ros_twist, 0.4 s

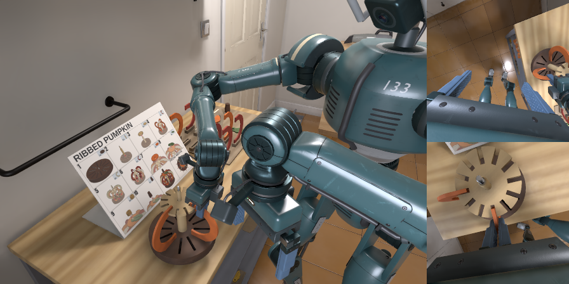R 456 -150 147, 8 -13 -99, -87 -50 0, 6. L 477 109 327, 0 0 -100, 0 -100 0, 110. Base. Camera 686 334 719, -41 -73 -54, -87 49 -1

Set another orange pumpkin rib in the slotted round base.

right_twist: {linear: {x: 0.002, y: -0.005, z: -0.006}, angular: {x: 0.04, y: 0.01, z: 0.00}}
right_gripper: {position: 0.000}
left_twist: {linear: {x: 0.000, y: 0.000, z: 0.000}, angular: {x: 0.00, y: 0.00, z: 0.00}}
left_gripper: {position: 0.110}
cmd_vel: {linear: {x: 0.000, y: 0.000}, angular: {z: 0.000}}
